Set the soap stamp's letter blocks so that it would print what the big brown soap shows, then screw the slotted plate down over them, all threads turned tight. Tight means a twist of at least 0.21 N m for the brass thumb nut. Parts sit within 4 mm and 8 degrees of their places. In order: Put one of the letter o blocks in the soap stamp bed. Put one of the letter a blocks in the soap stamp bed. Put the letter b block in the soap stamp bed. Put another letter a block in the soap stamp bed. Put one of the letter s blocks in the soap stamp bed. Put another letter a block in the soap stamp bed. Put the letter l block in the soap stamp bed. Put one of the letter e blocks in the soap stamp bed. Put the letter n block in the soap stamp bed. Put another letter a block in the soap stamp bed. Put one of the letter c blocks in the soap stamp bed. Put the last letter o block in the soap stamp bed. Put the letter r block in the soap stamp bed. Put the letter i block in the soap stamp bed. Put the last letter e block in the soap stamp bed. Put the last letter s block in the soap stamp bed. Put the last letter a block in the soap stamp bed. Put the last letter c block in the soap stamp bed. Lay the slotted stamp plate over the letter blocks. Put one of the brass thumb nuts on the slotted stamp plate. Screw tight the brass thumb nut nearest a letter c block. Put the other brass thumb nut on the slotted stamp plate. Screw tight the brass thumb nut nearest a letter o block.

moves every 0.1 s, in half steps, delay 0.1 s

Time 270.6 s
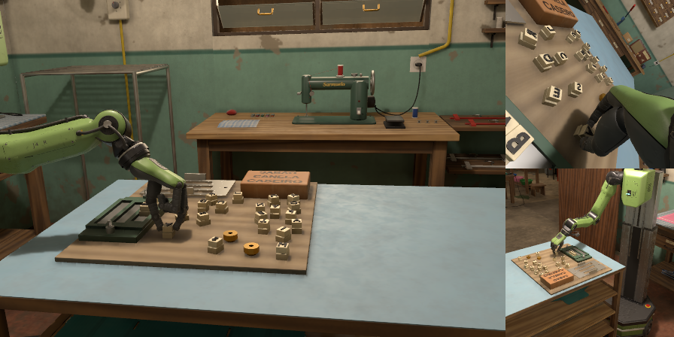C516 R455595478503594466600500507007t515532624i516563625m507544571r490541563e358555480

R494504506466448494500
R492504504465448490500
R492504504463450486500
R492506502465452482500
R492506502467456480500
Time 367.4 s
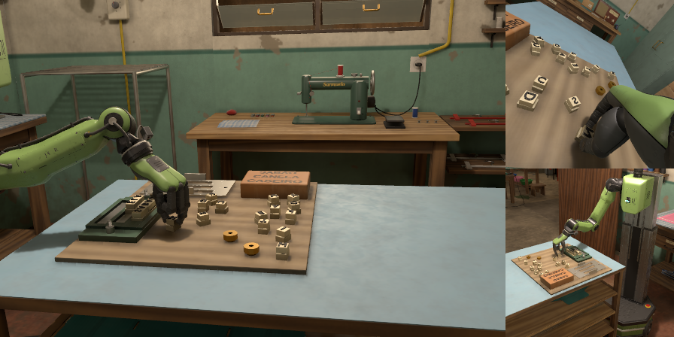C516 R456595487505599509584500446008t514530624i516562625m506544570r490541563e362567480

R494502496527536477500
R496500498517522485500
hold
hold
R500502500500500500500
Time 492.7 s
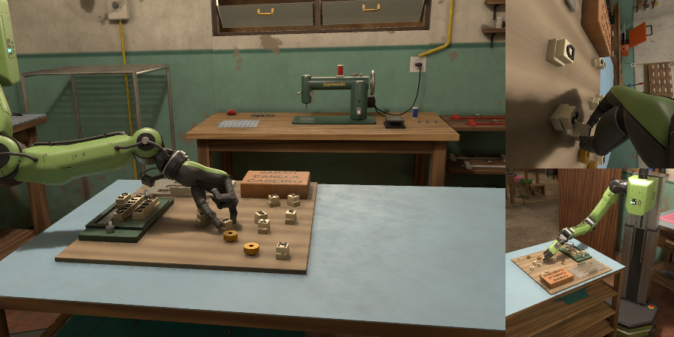C516 R483595482535571439587500549008t515532625i515565626m507544571r490540562e376561487

R508496498537550514500
R508496496539554512500
R506498494538554508500
R504498494536556502500
R502498494536556498500
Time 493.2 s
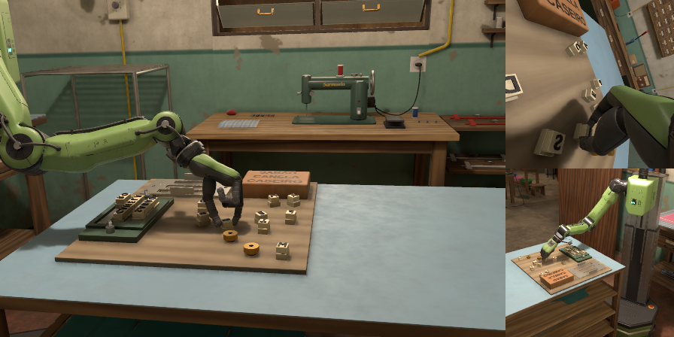C516 R484595482502591459600500504008t515532625i515565626m507544571r490540562e387557491

R502498492534556496500
R502500492534556492500
R500500492531558488500
R498500492531558484500
R496500492529556481500
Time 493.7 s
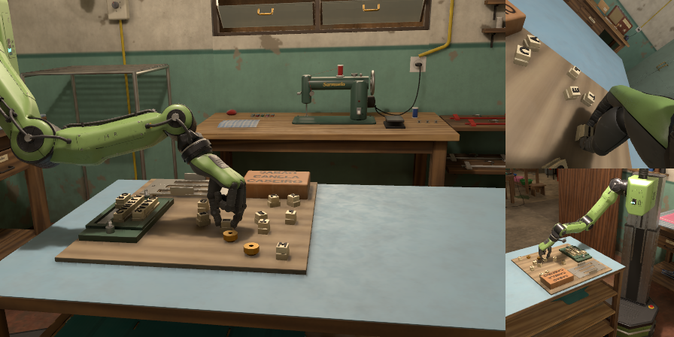C516 R484595482495599491588500453008t514532625i515565626m507544571r490540562e391554491

R496500494529554477500
R494502494527550475500
R496500496517532483500
R498500500508512494500
hold
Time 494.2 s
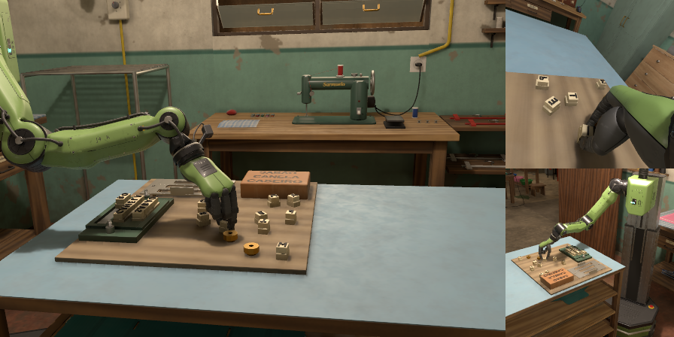C516 R484595481513599511563500423008t515532625i515565626m507544571r490540562e387556488

hold
Rt501502499i501497499m500500499
R500500500t500501500i500499500m500500499
Rt500499500i500501500m500500501
Rt500498500i500503500m500500501
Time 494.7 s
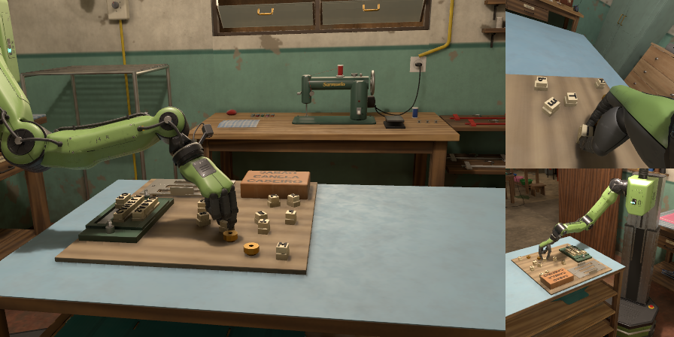C516 R484595481513599511563500423008t515531625i515565626m507544570r490540562e387556488

Rt500497500i500504500
Rt500496500i500505500
Rt500495500i499502500m500500501r500500502
Rt500497500m500500502r500500503
Ri500499500
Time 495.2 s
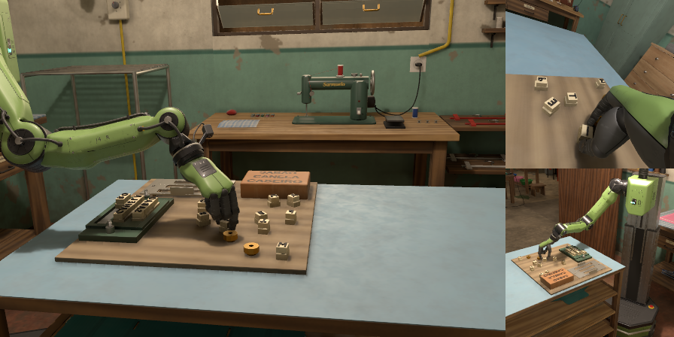C516 R484595481513599511563500423016t515526625i515569626m507544572r490540563e387556488

hold
Ri500499500m499500501r500500501
R500492500
R500486500498498500500
R502478502492490506500m500500501
R502478502487480513500
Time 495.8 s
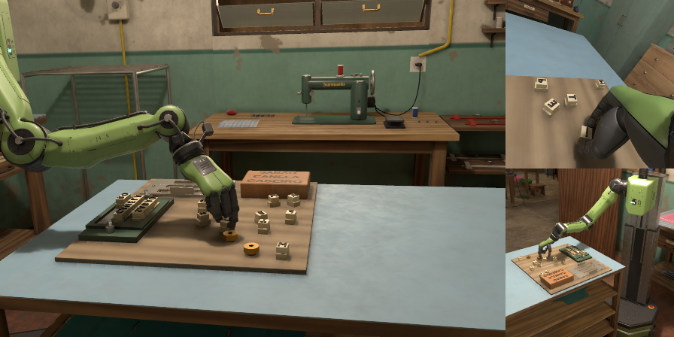C516 R484594481513599510564499424016t514525625i515569626m506544574r490540566e388555488

R504484504481466519500
R504494506477458521500
R504496504485470515500
hold
hold
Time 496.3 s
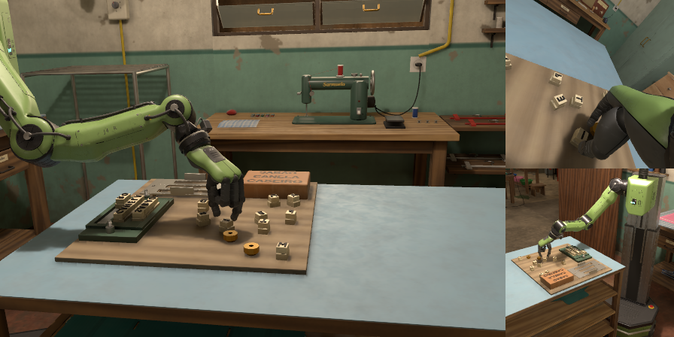C516 R484591482498600496582500443016t514525625i515569626m506544574r490540566e392553490

R498500500500500500500
R500504502
R500516500504506498500
R502528500508510494500
R500522500506508496500
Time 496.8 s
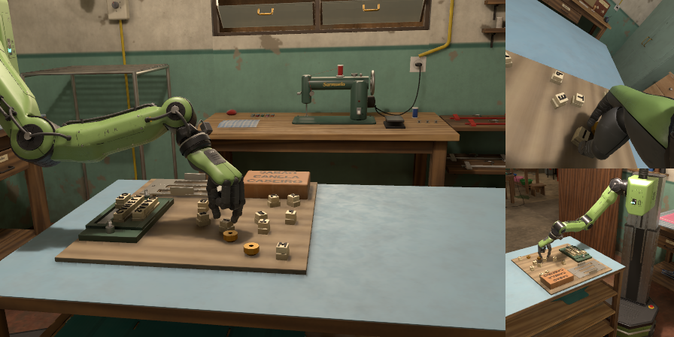C516 R484594482499600499580500440016t514525625i515569626m506544574r490540566e391554490

R500508500
hold
hold
Rt500507500i500494500
hold
Rt500507500i500493500
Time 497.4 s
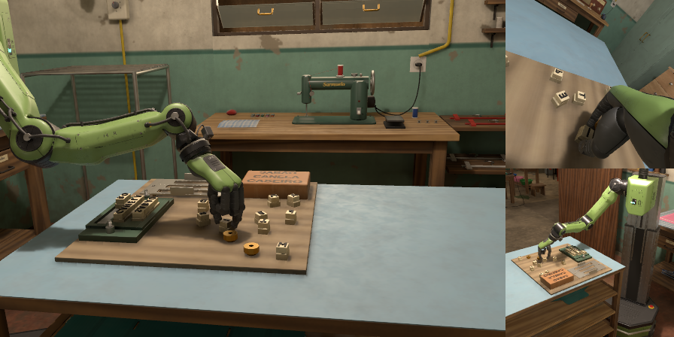C516 R484595482500600500579500439009t515530625i515565626m506544574r490540566e391554490

Rt501507500i501493500
Rt501504499i501495499m500500499
Rm500500498r500500498
Rm500500497
Rr500500498
R500500500
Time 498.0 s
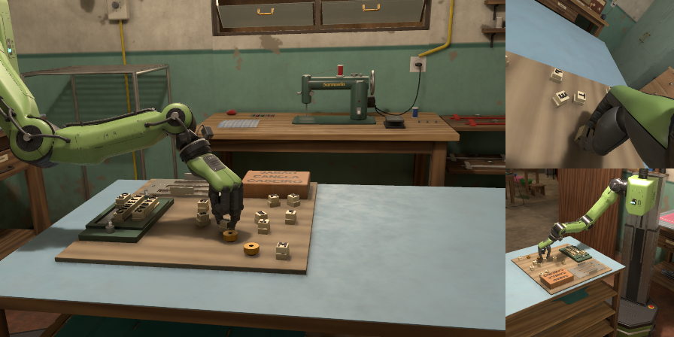C516 R484595482500600500579500439008t515531625i516562626m506544572r490540564e391554490

hold
hold
R500476500500504500500
R496452502500506500500
R480440509498506498500
R457442518498504498500
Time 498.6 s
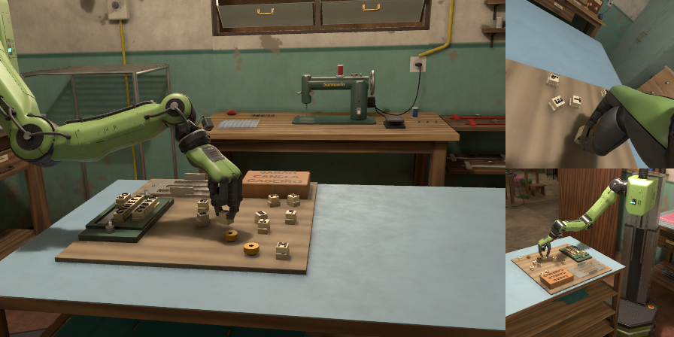C516 R483587482500600499577499437008t515531625i516562626m506544571r490540563e391553489

R425464530496500496500i500497499m500500499r500501499
R402486539496494496500
R390500543496488496500
R390502545496482496500
R392504547496476496500
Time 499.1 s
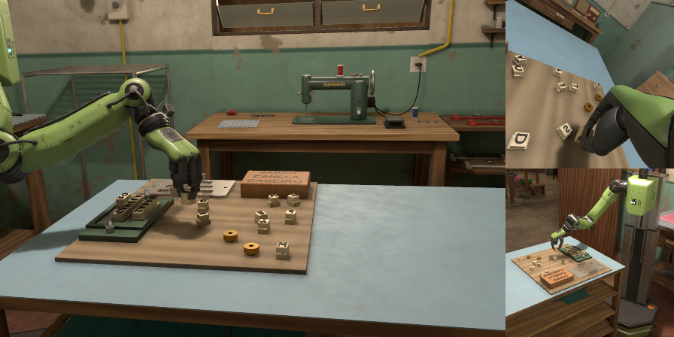C516 R458582492505600495582493443008t515531625i515563626m506544571r490541563e371560481

R392504547496474496500
R390504545496470496500
R394502545496466496500
R406502541498464496500
R418504536498466496500
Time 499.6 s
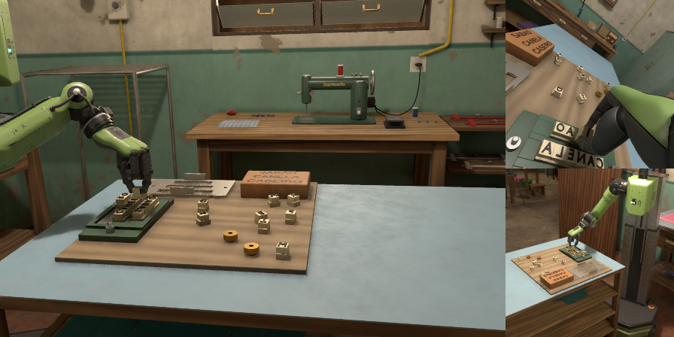C516 R431582502511599494594487468008t515531625i515563626m506544571r490541563e345559470

R437508527500472498500
R455512520500478498500
R477510513500486500500
hold
hold
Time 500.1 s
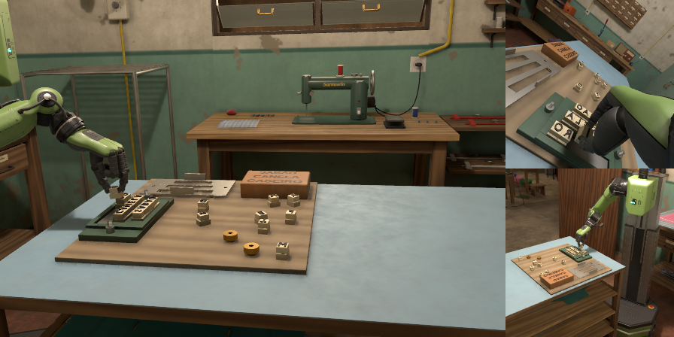C516 R421583507514599495598486485008t515531625i515563626m506544571r490541563e335555465

hold
R498510500502498500500
R498522498504498500500
R498526498506498500500
R500524498506500500500
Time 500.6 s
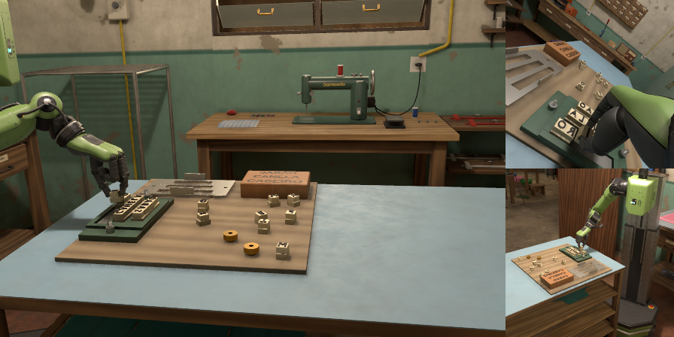C516 R421587507514599498598486485008t515531625i515563626m506544571r490541563e333554464

R500518500504500500500
R500514500504500500500
R496508502504500500500
R494504502
R498504506494500506500
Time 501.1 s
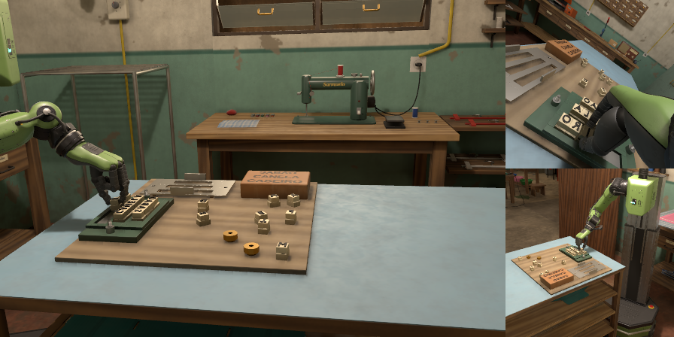C516 R420590507514599502598486485008t515531625i515563626m506544571r490541563e331553464

R504504508487500513500
R508504508483500517500
R508504504485500519500
R504502502491500512500t499503499
hold
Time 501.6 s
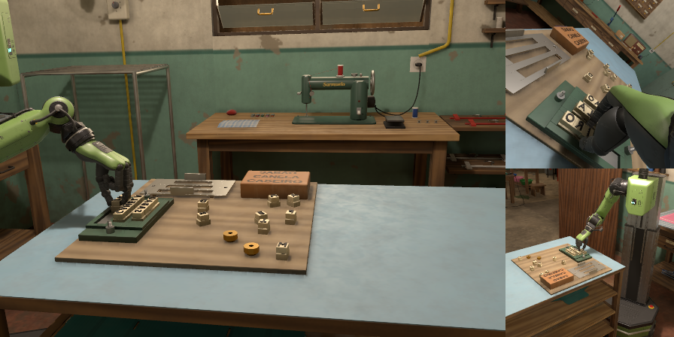C516 R421591508501599490599497486007t515531625i515563626m506544571r490541563e336563476

hold
hold
Rt500501500i500499500
Rt500499500i500501500
Rt500498500i500502500
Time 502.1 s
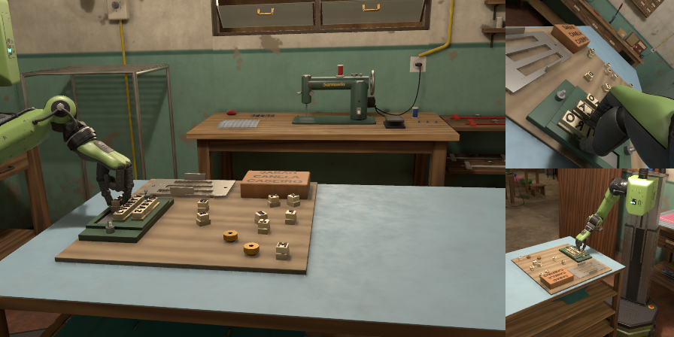C516 R421591508501599490599497486008t514531625i515564626m506544571r490541563e336563476

Rt500496500i500503500
Rt500496500i499504500
hold
Ri500501500m500500501r500500501
hold
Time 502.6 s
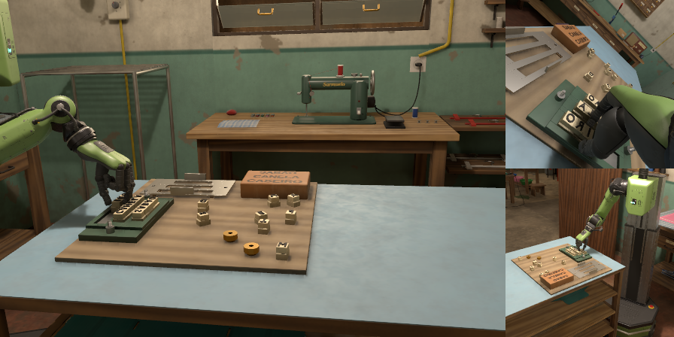C516 R421591508501599490599497486014t514526625i515567626m506544571r490541563e336563476

hold
Rm500500501
Ri500501499
hold
R500494500
R500488500
R500478500498500498500i500500501r500499501
R504472500498502498500t501501500i500499501m500500501r500499502
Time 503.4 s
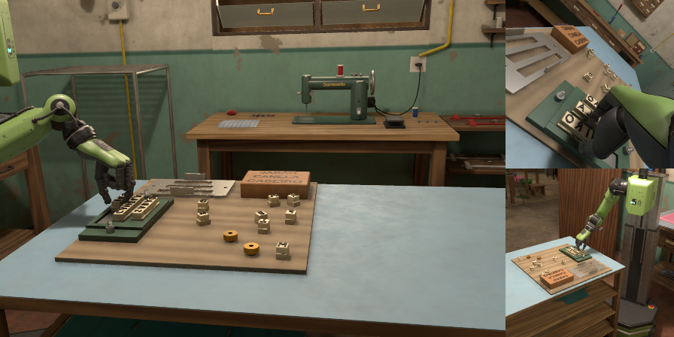C516 R421590508502599489599497486015t514526625i515568625m506544572r490541564e337563476

R522474497502512498500
R544482490506524500500m500500502
R573492482510536500500i500499499
R599496477514542497500r500500501
R613498475516544495500
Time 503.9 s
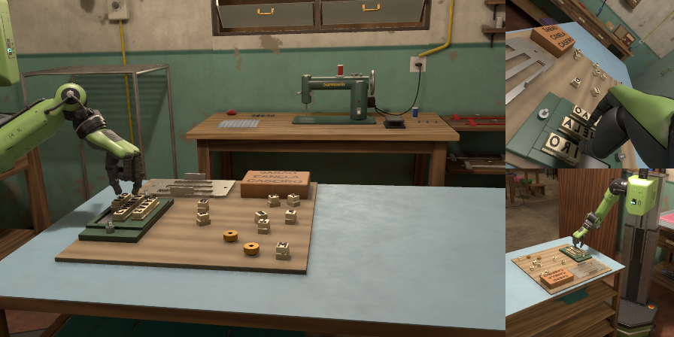C516 R433585505501600494594497466013t515527625i516567625m506544574r490540565e353565481

R619498470516542493500
R621498468516536491500
R621500468516532489500
R619500470515528487500
R621498470515522485500
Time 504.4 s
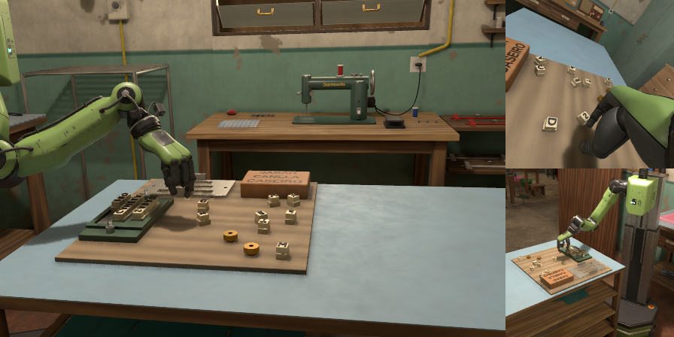C516 R465585499508599508577499436013t515527625i516566625m506544574r490540566e378561489

R619498468513518485500
R615500468513516487500
R605502471511512487500
R589504476509508488500
R559518483506504492500
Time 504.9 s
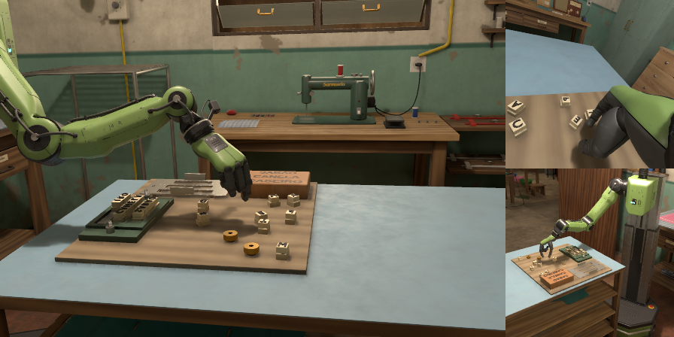C516 R496585492520596518566501425013t515527625i516566625m506544574r490540566e398551496

R530530491504500494500
R510524494
R502508496
hold
hold
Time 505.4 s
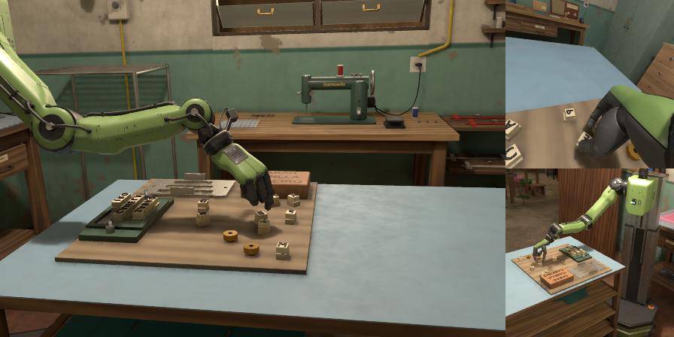C516 R502589490523595521566500425013t515527625i516566625m506544574r490540566e400549497

hold
hold
R500512500498498500500t500499499i500501500
R500524500498496500500
R498528500t500499500
R498524500500498500500i499501500
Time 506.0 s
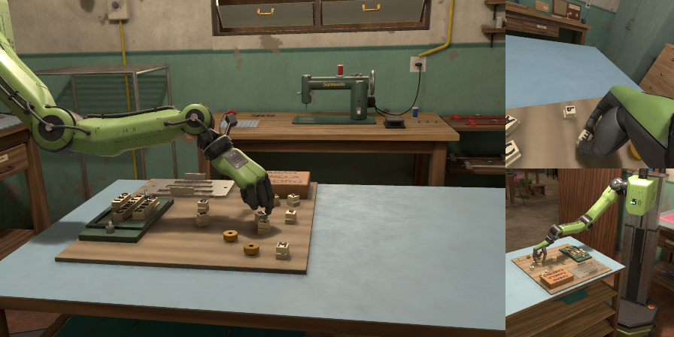C516 R502593490523595520567500426014t515526624i516567625m506544574r490540566e399550497

R500512500
R500504500
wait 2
Rt500506500i500496500
hold
Ri500496500
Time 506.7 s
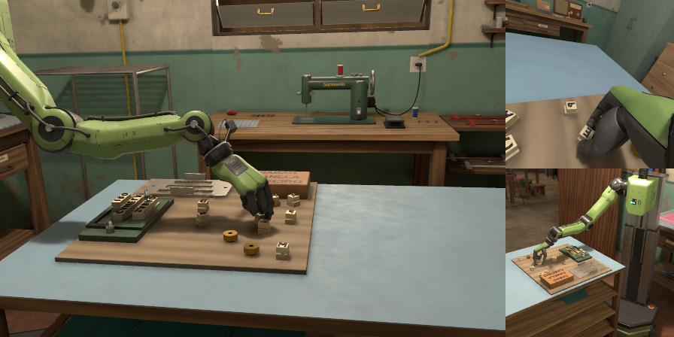C516 R502595490523595521567500426010t515530625i515565625m506544574r490540566e399550498

Rt500505500i500496500
Rt500503499i500498499m500500499r500500499
Rm500500498r500500498
Rm500500497r500500497
hold
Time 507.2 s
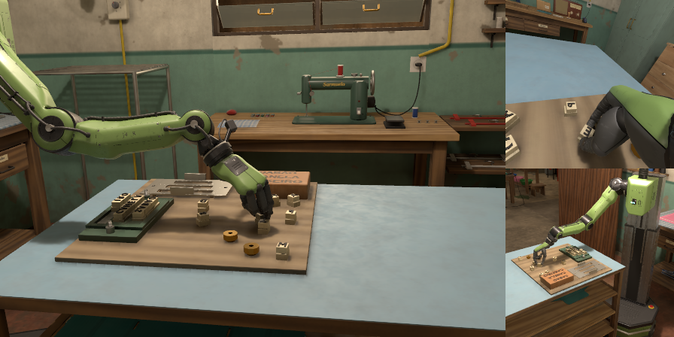C516 R502595490523595521567500426008t515531624i515565625m507544572r490540564e399550498

hold
R504500502487482513500
R506500504473462523500
R506500506467452526500
R504500508467448524500
R502500508467448518500
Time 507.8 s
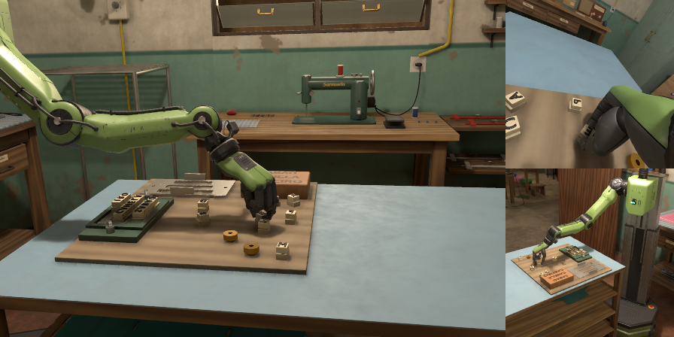C516 R502595490504600506585499447008t515532624i515565625m507544571r490540563e405545501

R500500506467448514500
R500502506466446510500
R500502508468450508500
R500502506480468503500
hold
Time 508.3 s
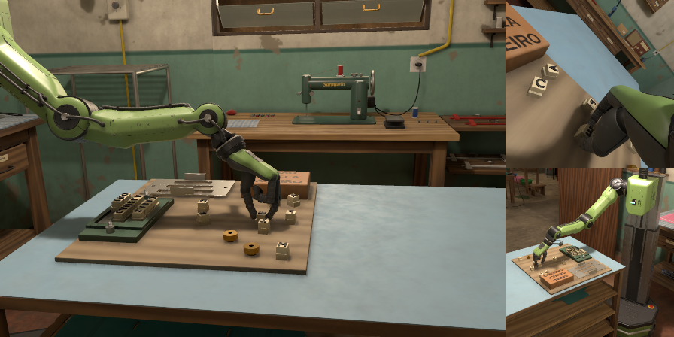C516 R502595491498597477600500491008t515532624i515565625m507544571r490540563e406545503

hold
R500500500500500500500t500501500m500500499r500500499
Ri500499500r500500499
Rt500499500i500501500m500500501r500500501
Rt500498500i500502500m500500501r500500501
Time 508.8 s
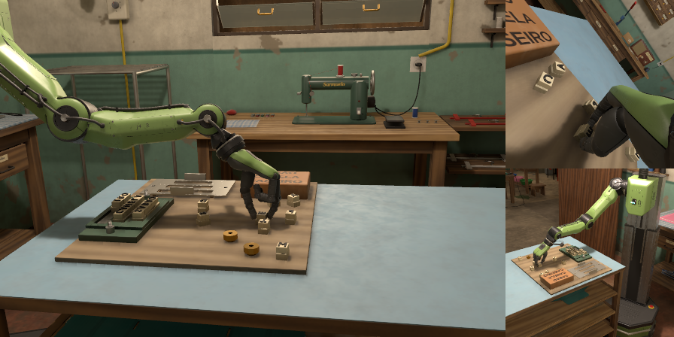C516 R502595491499597476600500493008t515531624i515565625m507544571r490540562e406545503

Rt500497500i500503500
Rt500498500
Rt500497500i500501500m500500501r500500501
Rt500497500r500500502
Rm500500502
R498494500
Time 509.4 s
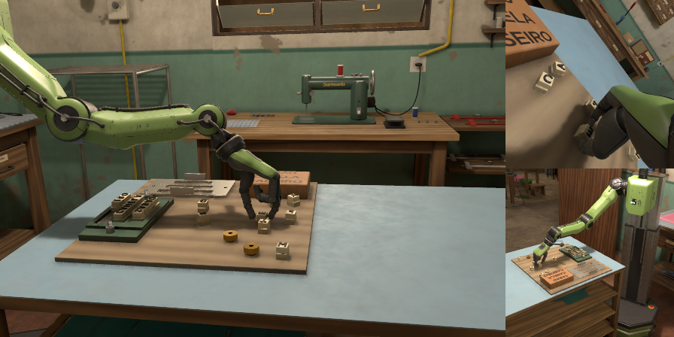C516 R502595491499597476600500493014t515527624i515568625m507544573r490540565e406545503

R498486500500502500500r500500501
R500480500504508500500
R502478498510518500500
R502482496520534497500
R500490494526542495500
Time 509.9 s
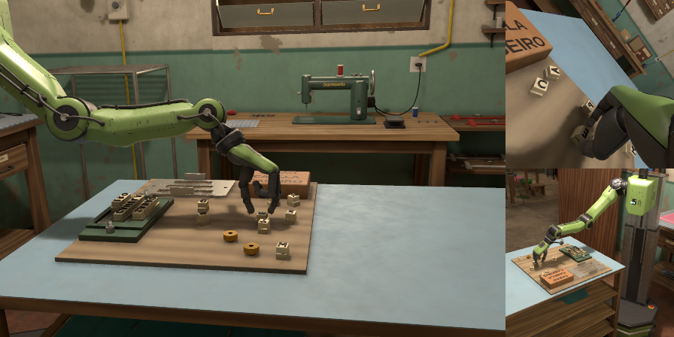C516 R502591491497598481599500484015t515526624i515568625m507544574r490540566e406544502

R500496496518530495500
hold
hold
R498500500500500500500
hold
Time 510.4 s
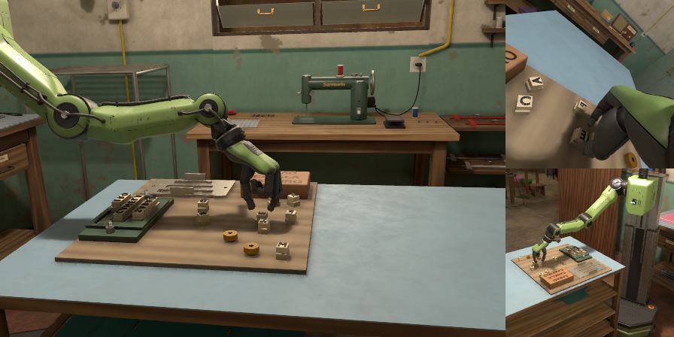C516 R502590491497600492594500467015t515526624i515568625m507544574r490540566e407544501

hold
R502516500494488502500
R504530502488480503500
R504524502492484502500
hold
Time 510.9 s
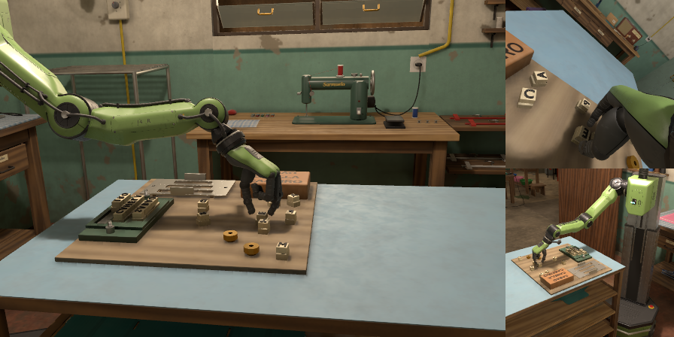C516 R503594491497599487597500475015t515526624i515568625m507544574r490540566e407544502

hold
hold
Rt501505500i500497500
hold
Rt500505500i500497500
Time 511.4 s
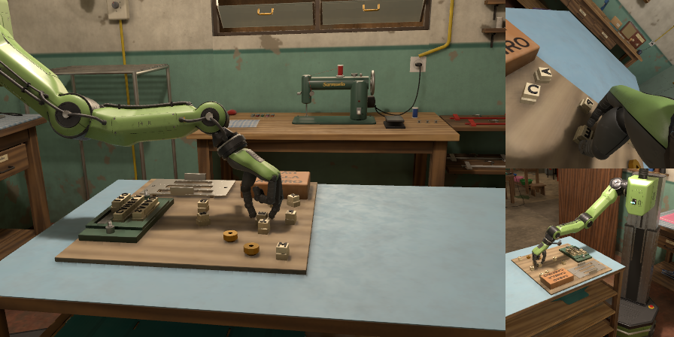C516 R503595490497599487597500476011t515529624i515566625m507544574r490540566e407543502

Rt500504500i500497500
Rt500504500i500497500
Rt500501500i500501500
Rt500502499i500499499m500500499r500500499
Rm500500498r500500498
Rt500503499i500496499m500499497r500500497
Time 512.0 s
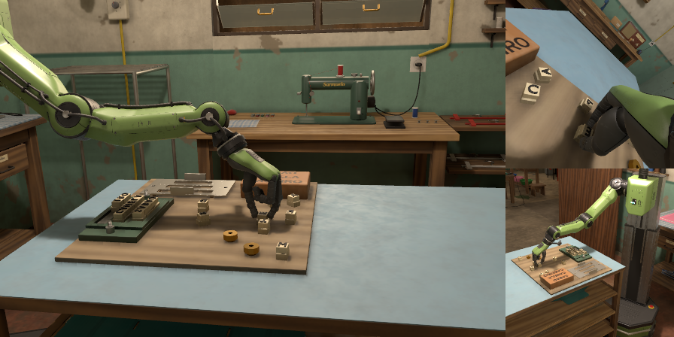C516 R503595490497599487597500476008t515532624i515565625m507544573r490540565e407543502

hold
Ri500497500
hold
hold
R500476502500502500500
